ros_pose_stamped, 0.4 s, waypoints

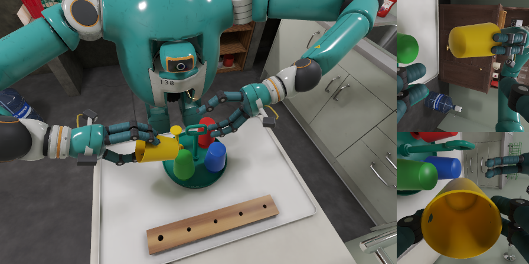R 427 -142 251, 0 89 -46, 1 46 89, 58, tips 0 -40 146, 12 35 146, -12 35 147. L 405 15 272, 0 -92 -40, 0 -40 92, 74, tips 0 47 146, 12 -45 147, -12 -45 146. Base. Camera 683 -112 628, -57 20 -80, 28 96 4
right_pose: {position: {x: 0.4265, y: -0.1418, z: 0.2513}, orientation: {x: -0.004, y: -0.855, z: -0.519, w: 0.002}}
right_gripper: {position: 0.0581}
right_thumb: {thumb_x: 0.0000, thumb_y: -0.0401, thumb_z: 0.1457}
right_index: {index_x: 0.0115, index_y: 0.0346, index_z: 0.1465}
right_middle: {middle_x: -0.0115, middle_y: 0.0355, middle_z: 0.1467}
left_pose: {position: {x: 0.4053, y: 0.0149, z: 0.2723}, orientation: {x: 0.836, y: 0.000, z: 0.002, w: 0.548}}
left_gripper: {position: 0.0743}
left_thumb: {thumb_x: 0.0000, thumb_y: 0.0466, thumb_z: 0.1455}
left_index: {index_x: 0.0115, index_y: -0.0449, index_z: 0.1467}
left_middle: {middle_x: -0.0115, middle_y: -0.0448, middle_z: 0.1464}
base: {forward: 0.0000, left: 0.0000, turn_left: 0.000}

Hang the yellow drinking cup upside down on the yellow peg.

right_pose: {position: {x: 0.4124, y: -0.1157, z: 0.2871}, orientation: {x: 0.000, y: -0.768, z: -0.640, w: 0.004}}
right_gripper: {position: 0.0437}
right_thumb: {thumb_x: 0.0000, thumb_y: -0.0296, thumb_z: 0.1447}
right_index: {index_x: 0.0115, index_y: 0.0271, index_z: 0.1456}
right_middle: {middle_x: -0.0115, middle_y: 0.0269, middle_z: 0.1456}
left_pose: {position: {x: 0.4043, y: 0.0276, z: 0.2966}, orientation: {x: 0.748, y: -0.001, z: 0.001, w: 0.664}}
left_gripper: {position: 0.0739}
left_index: {index_x: 0.0115, index_y: -0.0453, index_z: 0.1466}
left_middle: {middle_x: -0.0115, middle_y: -0.0456, middle_z: 0.1464}
base: {forward: -0.0006, left: -0.0002, turn_left: 0.000}
